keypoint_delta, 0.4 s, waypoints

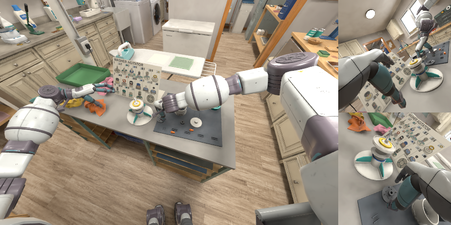R -60 640 472, 0 100 0, -46 0 89, 47, tips 21 12 154, 21 104 155, 9 55 93. L -413 527 527, 52 80 28, -70 60 -39, 119, tips 21 14 152, 30 -130 154, 6 -130 154. Base. Head -6 52. Camera 701, 0 79 61, 100 0 0

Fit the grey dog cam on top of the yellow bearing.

R500526500501500497497500505t500500500i500500500m500500499 L500500500499500498499501501t500500500i500500500m500500500 B499500500 E503496
